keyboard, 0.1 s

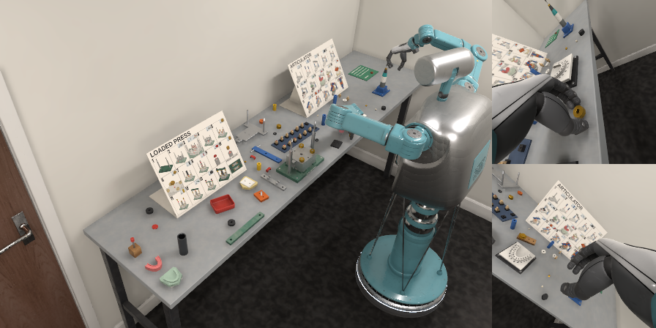R 741 1091 2046, 0 100 0, -75 0 66, 29, tips 15 25 124, 23 69 125, 7 69 125. L 532 1370 1857, 0 100 -1, -21 -1 -98, 34, tips 16 -22 125, 24 -72 126, 7 -72 125. Base. Camera 1388, 0 64 76, 100 0 0

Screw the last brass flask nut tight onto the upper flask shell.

R> x1
